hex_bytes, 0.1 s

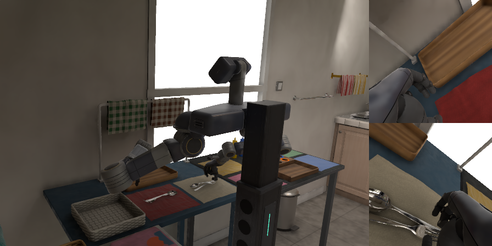R 175 679 1594, -3 100 -2, -54 0 84, 23, tips 17 21 106, 17 74 108, 6 44 74, -10 40 66, -22 39 59. L -227 613 1379, 0 100 1, 60 1 -80, 39, tips 14 -19 124, 24 -73 125, 6 -74 125, -10 -40 66, -21 -39 60. Base. Camera 706, 1 22 98, 100 -4 0

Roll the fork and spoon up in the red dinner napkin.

7F9813792800800800C1A80080080080080080080080080080080080080080080080080080080080080098C800800800800800800800800800800800800800800800800800800
